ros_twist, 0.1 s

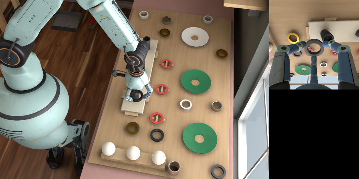R 29 -447 132, -1 0 -100, 87 -49 -1, 52, tips 0 -33 146, 30 17 146, -29 17 146. Base. Camera -686 -619 1187, 57 14 -81, 23 -97 -1

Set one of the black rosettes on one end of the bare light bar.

twist: {linear: {x: 0.129, y: -0.075, z: 0.029}, angular: {x: -0.03, y: -0.01, z: 0.06}}
gripper: {position: 0.036}
thumb: {thumb_x: 0.000, thumb_y: 0.000, thumb_z: 0.000}
index: {index_x: 0.000, index_y: 0.000, index_z: 0.000}
middle: {middle_x: 0.000, middle_y: 0.000, middle_z: 0.000}
cmd_vel: {linear: {x: 0.000, y: 0.000}, angular: {z: 0.00}}
